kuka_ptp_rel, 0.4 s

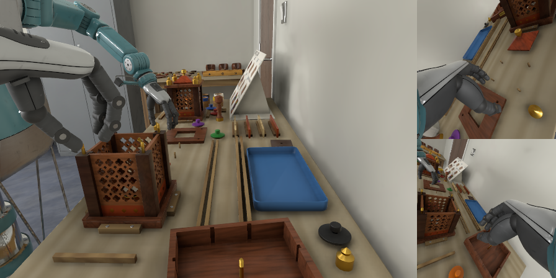R joints 52 76 -52 124 92 -38 2, 422 -208 1058, 3 36 -93, 74 62 26, 16, tips 15 31 125, 24 63 125, 6 63 126. L joints 81 92 -113 120 67 -21 5, 351 374 895, -1 -1 -100, -86 50 0, 67, tips 15 -6 125, 24 -87 125, 7 -87 126. Torso joints 361. Base. Camera 590 -494 1153, -9 94 -34, 100 8 -5

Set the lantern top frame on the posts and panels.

R: GRIP(16.5)
L: PTP_REL {A1 0.20, A2 -0.03, A3 -5.31, A4 -4.18, A5 -33.82, A6 -1.93, A7 48.59}
